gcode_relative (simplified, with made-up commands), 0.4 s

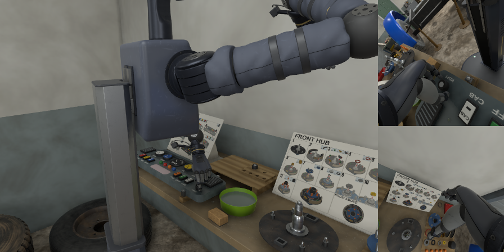R 490 -166 1438, 0 0 -100, 100 0 0, 96, tips 15 -12 123, 21 106 124, 4 106 125, -13 107 122, -28 104 102. L 242 161 927, 1 -2 -100, 25 97 -2, 23, tips 15 -21 124, 15 -73 125, 7 -43 69, -10 -41 61, -22 -40 54. Base. Camera -215 -793 1492, 39 88 -27, 91 -41 -3

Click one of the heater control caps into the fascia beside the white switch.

T2 G91 G1 X0.0 Y-0.1 Z26.3 A0.0 B0.0 C0.0 S22.6
T2 M100 (middle) 0.0 0.1 2.1
T2 M100 (ring) 0.0 -0.1 2.3
T2 M100 (little) 0.2 0.8 4.5
